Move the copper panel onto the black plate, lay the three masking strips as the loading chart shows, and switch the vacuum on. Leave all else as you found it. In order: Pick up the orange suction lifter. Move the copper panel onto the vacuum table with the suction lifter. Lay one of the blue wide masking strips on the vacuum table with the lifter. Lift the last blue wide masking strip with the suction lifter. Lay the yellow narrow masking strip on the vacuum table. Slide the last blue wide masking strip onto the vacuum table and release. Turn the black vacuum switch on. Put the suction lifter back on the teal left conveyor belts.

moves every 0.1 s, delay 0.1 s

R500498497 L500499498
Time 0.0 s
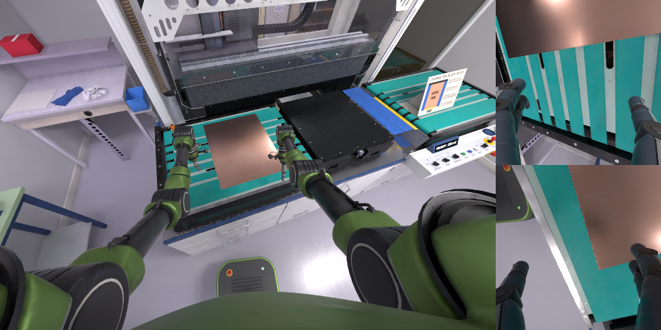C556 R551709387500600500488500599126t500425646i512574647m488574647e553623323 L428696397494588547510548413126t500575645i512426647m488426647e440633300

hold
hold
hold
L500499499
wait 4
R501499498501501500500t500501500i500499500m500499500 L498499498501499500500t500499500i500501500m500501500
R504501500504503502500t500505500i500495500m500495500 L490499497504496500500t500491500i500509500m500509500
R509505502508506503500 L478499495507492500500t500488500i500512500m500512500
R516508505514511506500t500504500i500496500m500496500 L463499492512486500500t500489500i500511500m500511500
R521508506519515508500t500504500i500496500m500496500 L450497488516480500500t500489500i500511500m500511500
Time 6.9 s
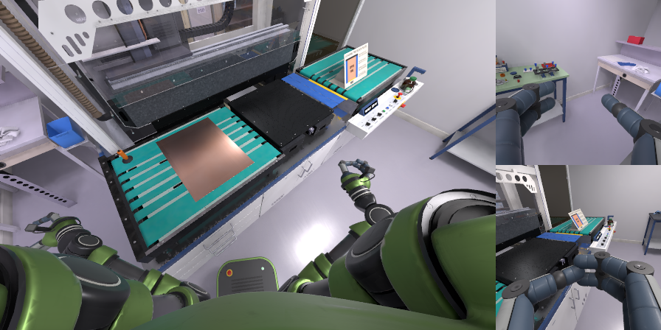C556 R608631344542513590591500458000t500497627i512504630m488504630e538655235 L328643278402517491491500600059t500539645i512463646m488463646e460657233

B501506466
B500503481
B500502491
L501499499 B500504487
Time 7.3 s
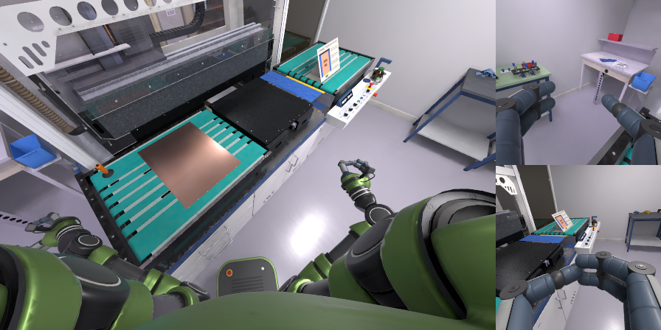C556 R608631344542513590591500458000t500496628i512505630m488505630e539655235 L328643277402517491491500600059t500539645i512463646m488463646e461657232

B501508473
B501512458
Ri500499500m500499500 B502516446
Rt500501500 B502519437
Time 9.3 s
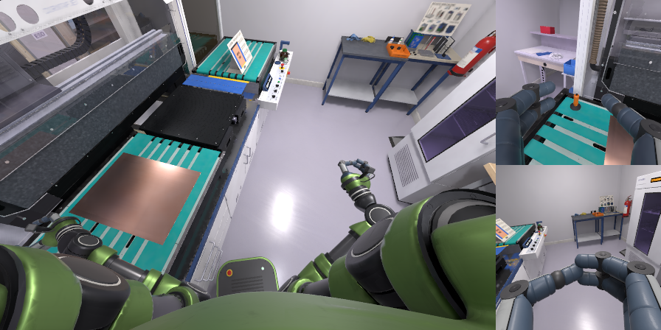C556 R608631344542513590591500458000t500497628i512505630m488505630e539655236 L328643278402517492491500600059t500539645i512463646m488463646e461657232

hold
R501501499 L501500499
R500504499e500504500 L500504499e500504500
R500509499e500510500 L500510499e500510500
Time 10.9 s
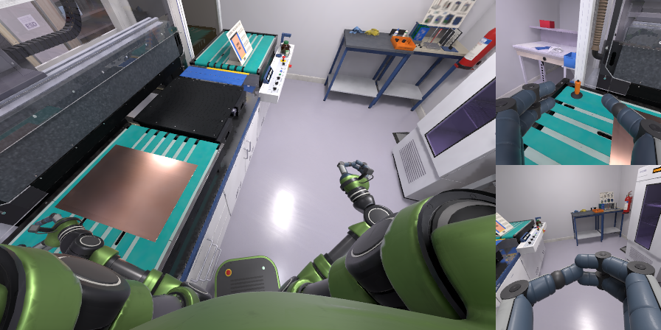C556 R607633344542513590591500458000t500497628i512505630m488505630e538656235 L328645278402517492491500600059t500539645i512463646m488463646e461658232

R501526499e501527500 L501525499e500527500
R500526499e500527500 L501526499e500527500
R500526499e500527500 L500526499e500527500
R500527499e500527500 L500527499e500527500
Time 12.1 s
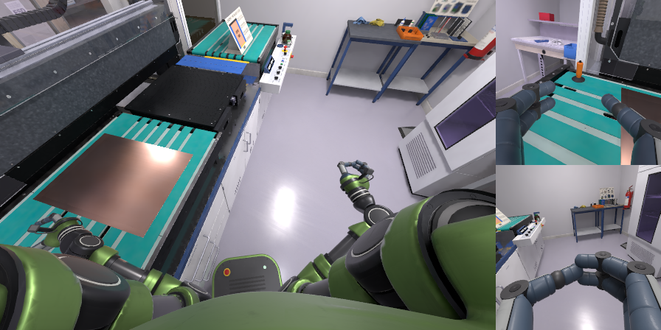C556 R608633344542513590591500458000t500497628i512505630m488505630e538656235 L328645277402517492491500600059t500539645i512463646m488463646e461658232

R500524499e501527501 L500524500e499527500
R500521499e502528502 L500520500e498527501
R501515499e502522502 L500514499e498522501
L500508499
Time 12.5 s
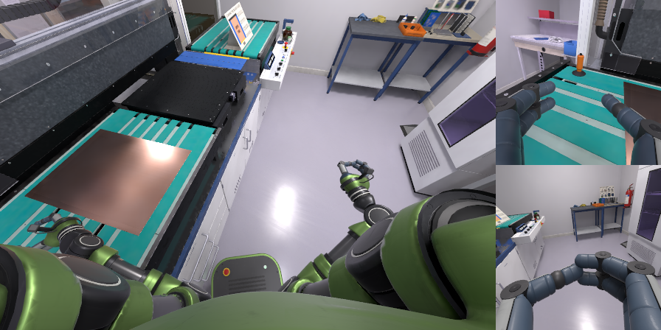C556 R607632344542513590591500458000t500497628i512505630m488505630e538656236 L328644278402517492491500600059t500539645i512463646m488463646e460658233

hold
hold
R500501499
hold
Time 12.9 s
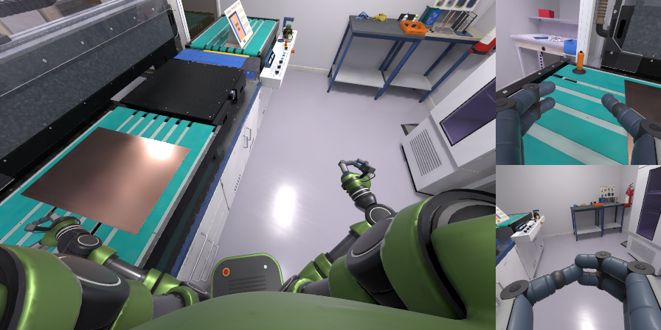C556 R608631344542513590591500458000t500497628i512505630m488505630e538655236 L328643278402517492491500600059t500539645i512463646m488463646e460657233

hold
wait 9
L490502499
L478503498
L462506497
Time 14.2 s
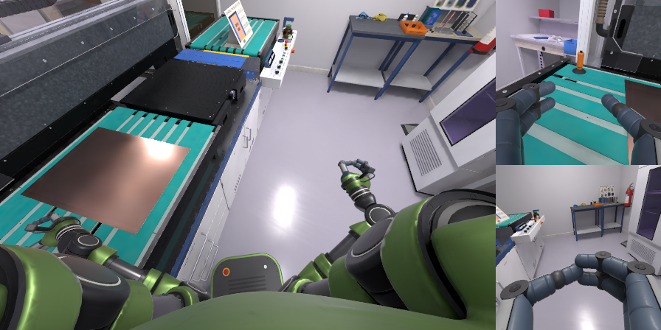C556 R607631344542513590591500458000t500497628i512505630m488505630e538655236 L326644278402517492491500600059t500539645i512463646m488463646e458657234

L450508496
L441509496500501500500
L436510495
L433510495
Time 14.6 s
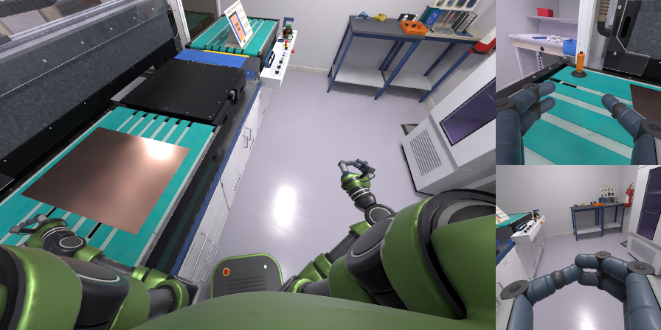C556 R608631344542513590591500458000t500497628i512505630m488505630e538655236 L310646277402517492492500600059t500539645i512463646m488463646e443658239

L432510495
L432509495500501500500
L433510495
L433510494
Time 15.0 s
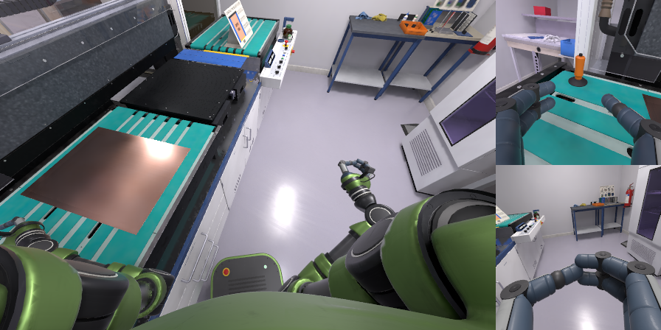C556 R608631344542513590591500458000t500497628i512505630m488505630e539655236 L287650275402517493493500600059t500539645i512463646m488463646e424655243

L433510495
L436509495500501499500
L442508496
L453506496
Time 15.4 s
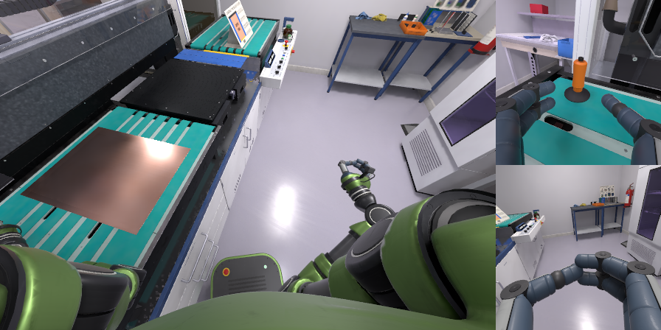C556 R608631344542513590591500458000t500497628i512505630m488505630e539655236 L263654273402517494493500600059t500539645i512463646m488463646e404647245

L466504497
L480501498
hold
hold
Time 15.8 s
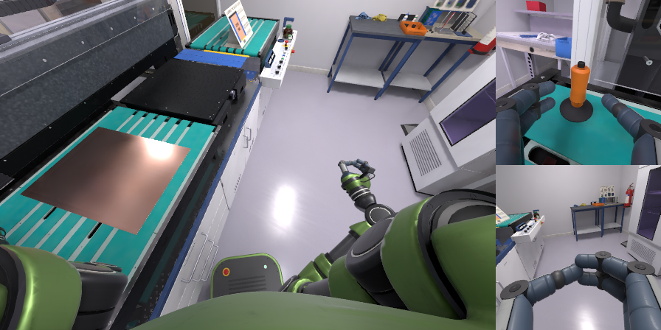C556 R608631344542513590591500458000t500497628i512505630m488505630e539655236 L254655273402517494494500600059t500539645i512463646m488463646e395642246

hold
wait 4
L502499500
hold
hold
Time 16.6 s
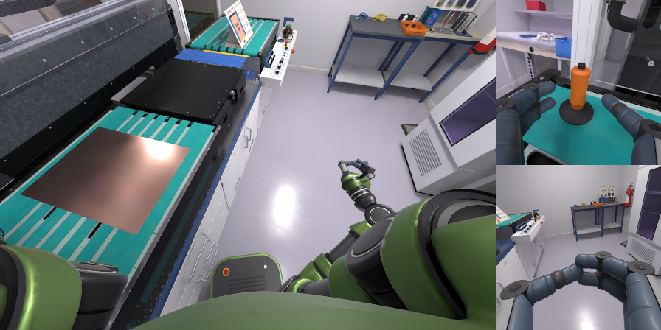C556 R608631344542513590591500458000t500497628i512505630m488505630e539655236 L254655273402518494494500600059t500539645i512463646m488463646e395642246

hold
L501498499
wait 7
L494500499t500498500i500502500m500502500
L487501499t500495500i500505500m500505500
L480502498
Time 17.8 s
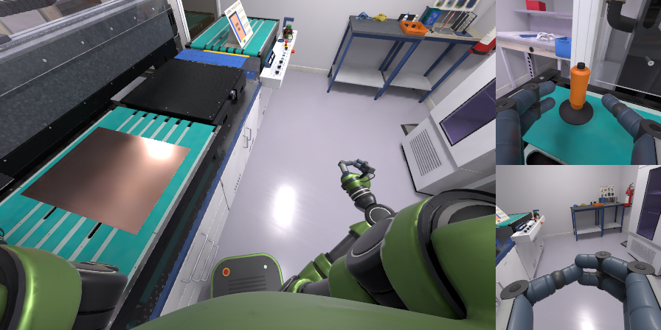C556 R608631344542513590591500458000t500497628i512505630m488505630e539655236 L253655273402518494494500600058t500538645i512463646m488463646e393640246

L478502498t500499500i500501500m500501500
L478503498501500501500t500493499i500505499m500505499
L481502498t500498500i500502500m500502500
L488501498t500494499i500504499m500504499
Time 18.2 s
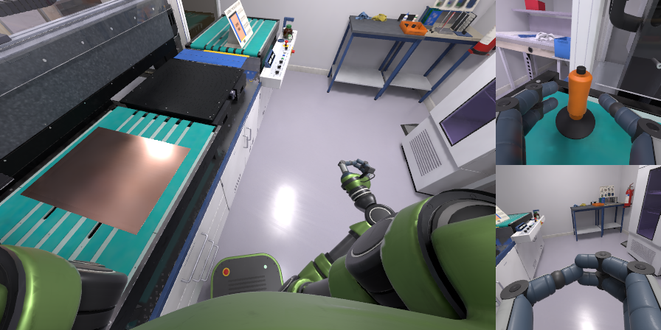C556 R608631344542513590591500458000t500497628i512505630m488505630e539655236 L245657273402517494494500600048t500533645i512468646m488468646e385634247

L494499499t500501501i500500501m500500501
hold
hold
hold
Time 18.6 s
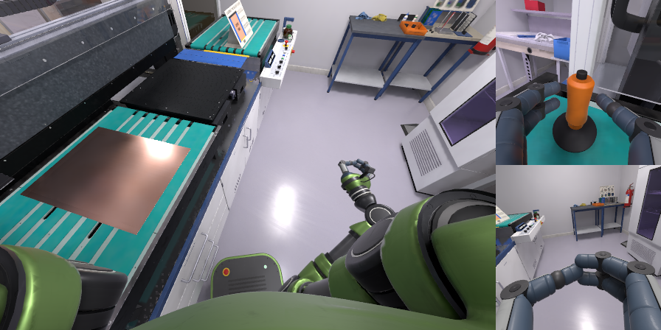C556 R608631344542513590591500458000t500497628i512505630m488505630e539655236 L243657272402517494494500600047t500532646i512468647m488468647e383632247

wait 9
Lt500494500i500506500m500506500
hold
hold
Lt500494500i500506500m500506500
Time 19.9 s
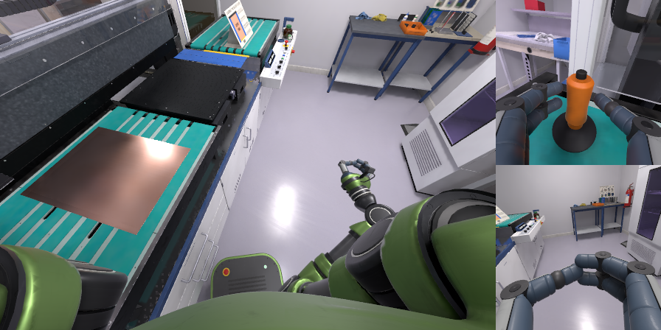C556 R608631344542513590591500458000t500497628i512505630m488505630e539655236 L243657272402517494494499600037t500528646i512473647m488473647e383632247

Lt500494500i500506500m500506500
Lt500494500i500506500m500506500
Lt500494500i500506500m500506500
Lt500499500i500501500m500506500
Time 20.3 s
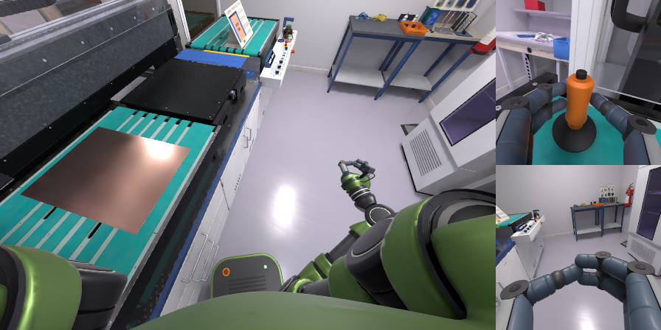C556 R608631344542513590591500458000t500497628i512505630m488505630e539655236 L243657272402517494494499600026t500522646i512479647m488479647e383632247

Lt500492497i500506498m500506498
Lt500481491i500515494m500514494
Lt500470485i500523490m500522490
Lt500469484i500525489m500524489
Lt500471485
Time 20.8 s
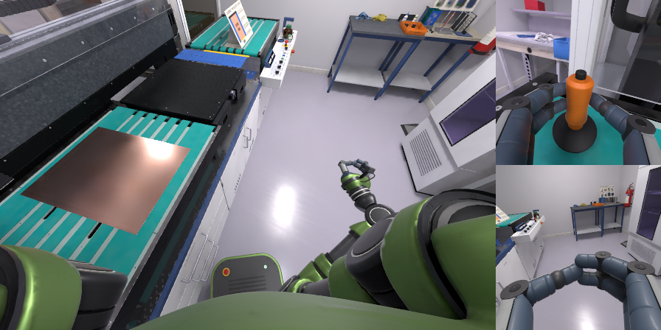C556 R608631344542513590591500458000t500497628i512505630m488505630e539655236 L243657273402517494494499600022t500520645i512480646m488481646e383632247

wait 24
Lt500472486i500525489m500525489
hold
hold
hold
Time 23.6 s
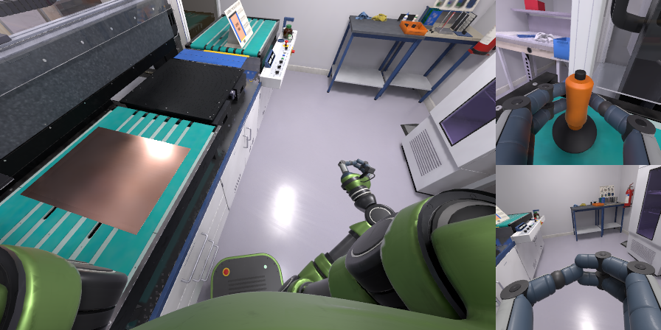C556 R608631344542513590591500458000t500497628i512505630m488505630e539655236 L243657272402517494494499600022t500519644i512480646m488481646e383632247

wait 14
Lt500473487i500526489
L501496499
L502487499
L504478501500501500500
L509471505500503500500
L518472511500505500500
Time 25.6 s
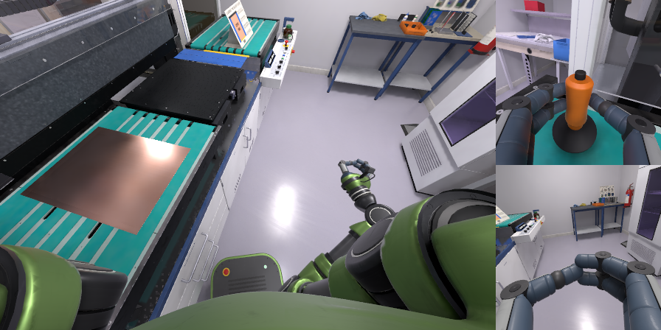C556 R608631344542513590591500458000t500497628i512505630m488505630e539655236 L244652273402517495495500600022t500519644i512480646m488481646e385633247

L531479519500509500500
L543488527500512500500
L551494533500514500500
L555497536500515501500
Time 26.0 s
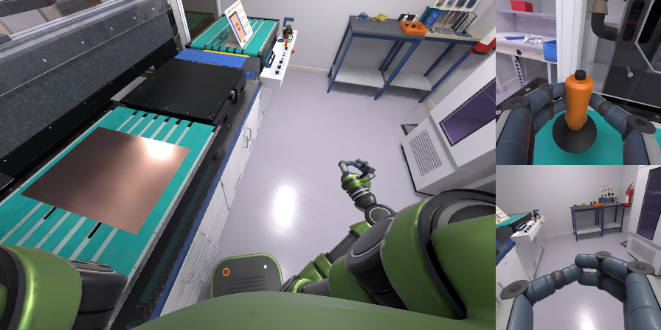C556 R608631344542513590591500458000t500497628i512505630m488505630e539655236 L255647281402518507507500600022t500519644i512480646m488481646e394641246

L557498538500516501500
L558499538500517501500
L558499538500517500500
L558499539500517500500
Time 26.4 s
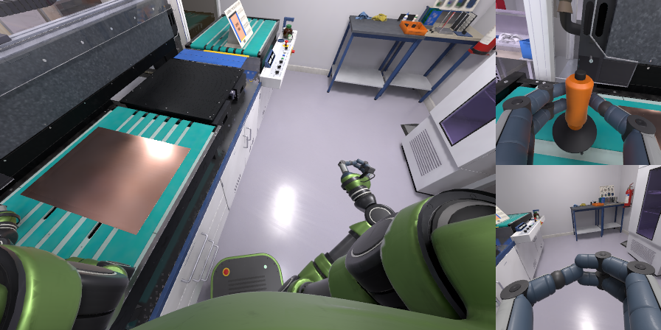C556 R608631344542513590591500458000t500497628i512505630m488505630e539655236 L274647294405517524524500597022t500519644i512480646m488481646e406648246

L558499539500517500500
L558499539500518501500
L558499539500518501500
L557499539501517501500
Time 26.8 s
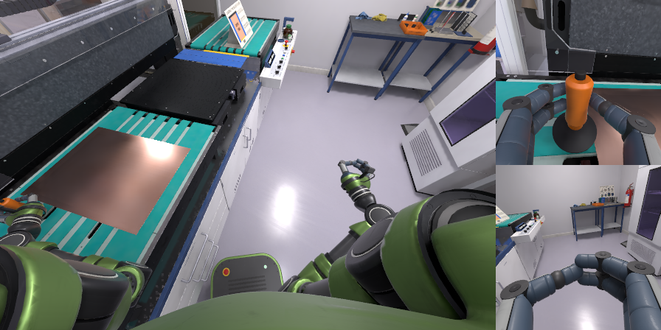C556 R608631344542513590591500458000t500497628i512505630m488505630e539655236 L292647308411518542542500591022t500519644i512480646m488481646e417653246

L557499539501517500500
L557498539501517500500
L557498538500517500500
L557499538500517500500
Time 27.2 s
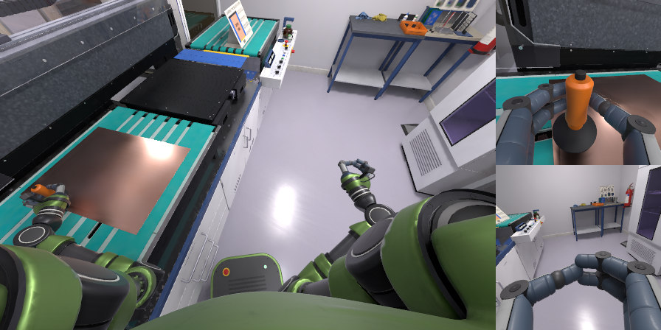C556 R608631344542513590591500458000t500497628i512505630m488505630e539655236 L311647321420517558558500581022t500519644i512480646m488481646e425655246

L557499538500517500500
L557499538500517500500
L557499539500518500500
L557499539500518500500
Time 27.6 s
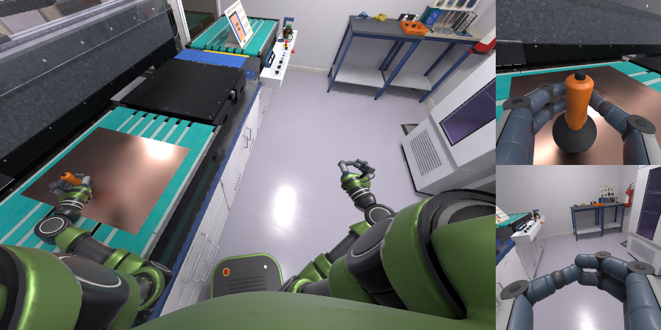C556 R608631344542513590591500458000t500497628i512505630m488505630e539655235 L329648335432518572573500569022t500519644i512480646m488481646e430656246

L557499539501517500500
L556500538501517500500
L556500538500517500500
L556499538500517500500
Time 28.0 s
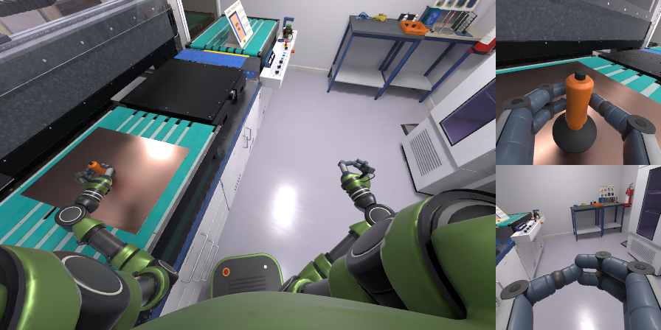C556 R608631344542513590591500458000t500497628i512505630m488505630e539655235 L350648350449518584586500552022t500519644i512480646m488481646e433657247

L556499538500517500500
L556499538500517500500
L556499539500517500500
L556499539500517500500t500473488i500526488m500526488
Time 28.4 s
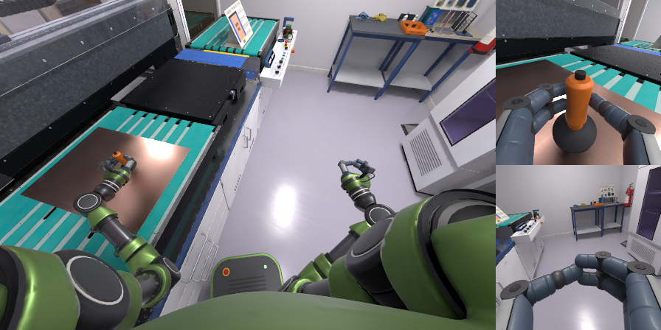C556 R608631344542513590591500458000t500497628i512505630m488505630e538655235 L367648362464518592593500537022t500519644i512480646m488481646e434657249

L556499539500517500500
L556499539500517500500
L556499539501517500500
L556499539501517500500
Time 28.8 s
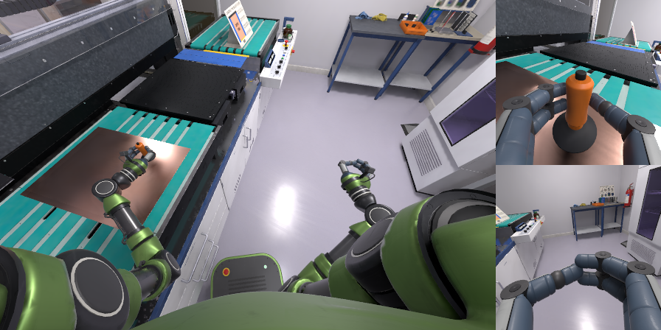C556 R608631344542513590591500458000t500497628i512505630m488505630e538655235 L385648375482518597598500519022t500520645i512480646m488481646e433656254

L556499539500517500500
L556499539500517500500
L556500539500517500500
L556499539500517500500
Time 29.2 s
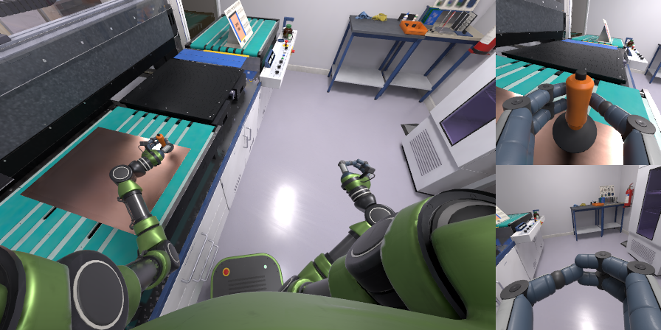C556 R608631344542513590591500458000t500497628i512505630m488505630e538655235 L404648389500517598600500500022t500520645i512480646m488481646e432654262

L556499539500517500500
L555499538500517500500
L552499536500516500500
L547499533500514500500
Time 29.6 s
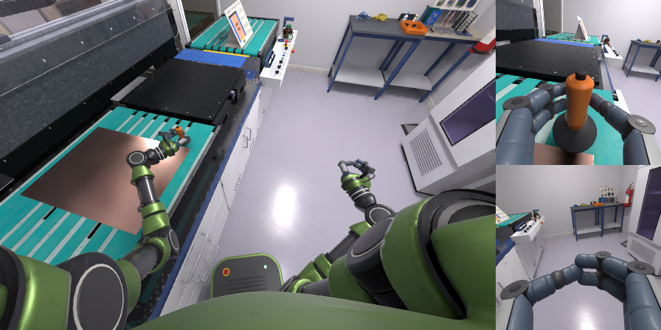C556 R608631344542513590591500458000t500497628i512505630m488505630e538655235 L422648402519517597598500481022t500520645i512480646m488481646e431649273

L538499526500512500500
L528499519500509500500
L516499510
hold
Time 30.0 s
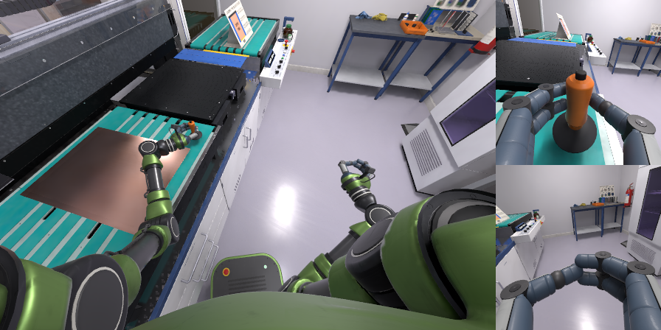C556 R608631344542513590591500458000t500497628i512505630m488505630e538655235 L433648409529517594595500470022t500520645i512480646m488481646e430645282

hold
hold
hold
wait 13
B501499502
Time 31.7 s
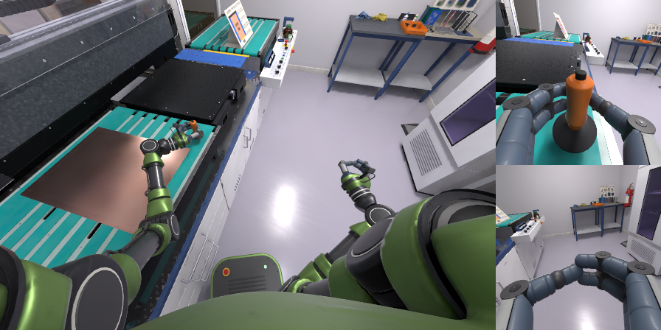C556 R608631344542513590591500458000t500497628i512505630m488505630e538655235 L433648410530517594595500470022t500520645i512480646m488481646e430645282

B504495507
L500499499 B508489516
B513482525
B517477533
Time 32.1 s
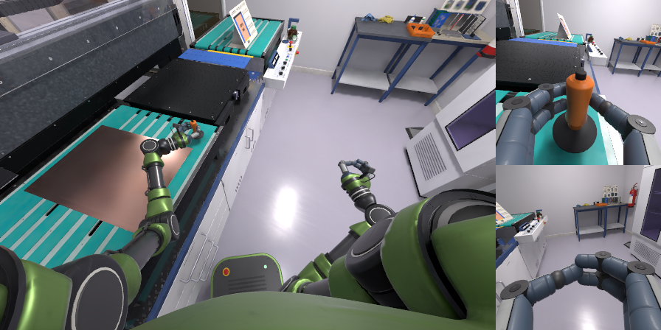C556 R608631345542513590591500458000t500497628i512505630m488505630e539655236 L434648410530517594595500470022t500520645i512480646m488481646e431645283

B522472541
B526467548
B529463555
B532459561
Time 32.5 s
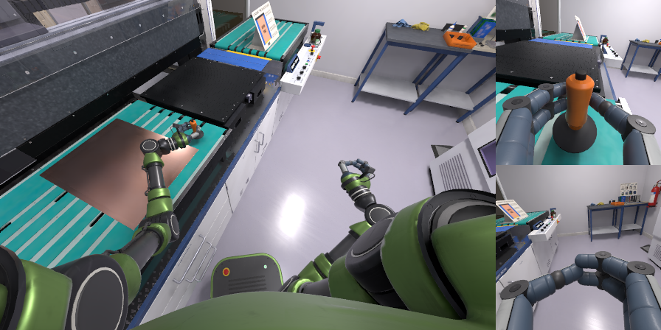C556 R608631344542513590591500458000t500497628i512505630m488505630e539655236 L433648410530517594595500470022t500520645i512480646m488481646e430645283

B536456566
B539453571
B541450575
B542448578
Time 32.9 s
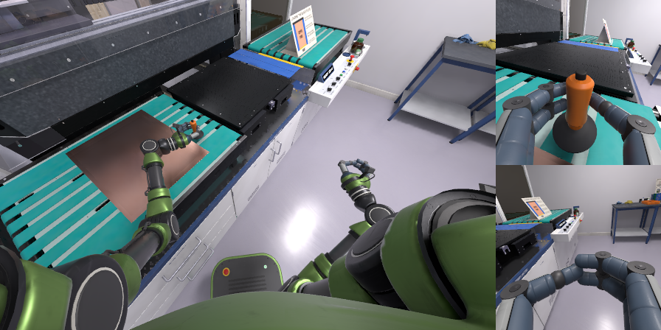C556 R608631344542513590591500458000t500497628i512505630m488505630e538655236 L433648410530517594595500470022t500520645i512480646m488481646e430645283

B544447580
B545447581
B545447582
B544447581
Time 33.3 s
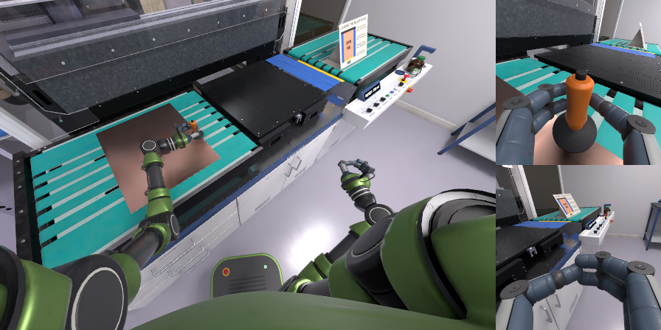C556 R607632344542513590591500458000t500497628i512505630m488505630e538655235 L433648410530517594595500470022t500520645i512480646m488481646e430645283

B543447579
B542449576
B540452573
B537455569
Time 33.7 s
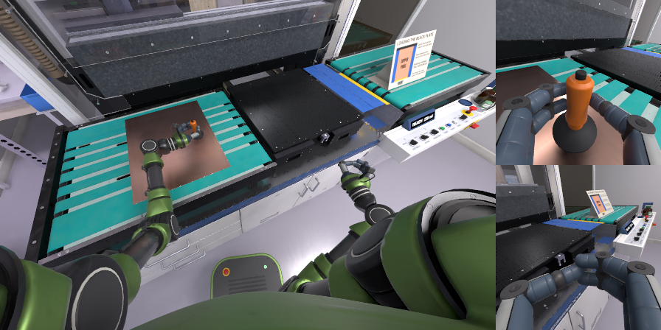C556 R607632344542514590591500458000t500497628i512505630m488505630e537655235 L433648410530517594595500470022t500520645i512480646m488481646e429645282

B534457564
B531461558
B528465552
B523470544
